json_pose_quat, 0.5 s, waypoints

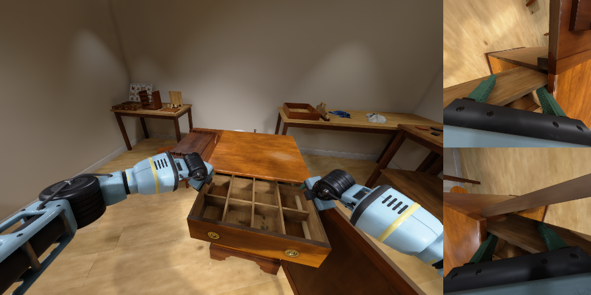R 697 -242 857, 51 1 -86, -81 -35 -48, 84. L 696 206 857, 50 -1 -86, 81 -35 47, 85. Base. Head 13 30. Camera 195 19 1354, 85 19 -50, 22 -98 0
{"right": {"position": [0.697, -0.242, 0.857], "rotation": [0.152, -0.793, 0.551, -0.213], "gripper": 0.084}, "left": {"position": [0.696, 0.206, 0.857], "rotation": [0.152, 0.793, 0.550, 0.213], "gripper": 0.085}, "base": [0.000, 0.000, 0.000], "head": [0.219, 0.520]}

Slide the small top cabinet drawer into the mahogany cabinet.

{"right": {"position": [0.691, -0.242, 0.863], "rotation": [0.129, -0.837, 0.483, -0.222], "gripper": 0.083}, "left": {"position": [0.689, 0.204, 0.866], "rotation": [0.130, 0.838, 0.482, 0.221], "gripper": 0.083}}
